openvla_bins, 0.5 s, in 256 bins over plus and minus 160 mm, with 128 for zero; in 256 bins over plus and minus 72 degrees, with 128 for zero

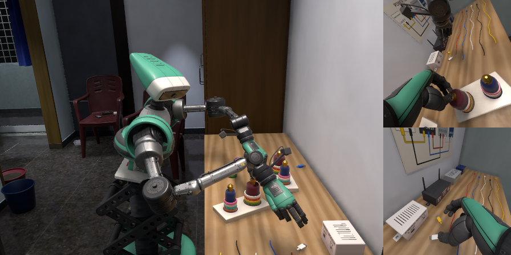R 335 282 975, 53 78 34, 14 32 -94, 47, tips 15 16 125, 24 77 126, 6 78 125, -10 40 66, -22 39 59. L 246 192 1236, 4 94 32, -53 -26 81, 0, tips 15 -42 122, 23 -57 125, 6 -56 124, -10 -40 65, -22 -39 59. Base. Camera 742, -4 -94 -33

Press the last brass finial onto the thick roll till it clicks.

128 128 128 128 128 128 124 128 128 128 128 128 128 128 128 128 128 128 128 128 128 128 128 139 132 128 128 127 30 128 131 128 128 128 128 129 127 129 128 128 129 128 128 128 128 128 128
